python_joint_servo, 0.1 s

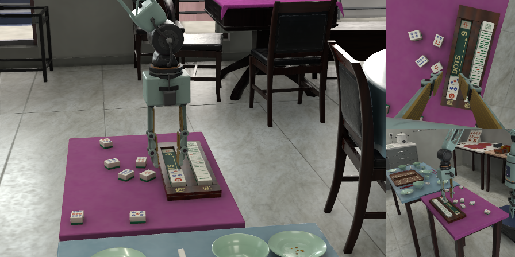R joints -32 56 87 0 37 -88, 783 467 72, 1 0 -100, 87 49 1, 55. Torso joints 161. Base. Camera 1344 -1051 736, -29 90 -34, 95 31 0
arm.servo_j([-0.555, 0.975, 1.514, 0.000, 0.646, -1.528])
arm.gripper.move(0.055)
torso.move(0.161)
base.move(0.000, 0.000, 0.000)

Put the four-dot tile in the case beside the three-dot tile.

arm.servo_j([-0.591, 0.944, 1.595, -0.003, 0.605, -1.567])
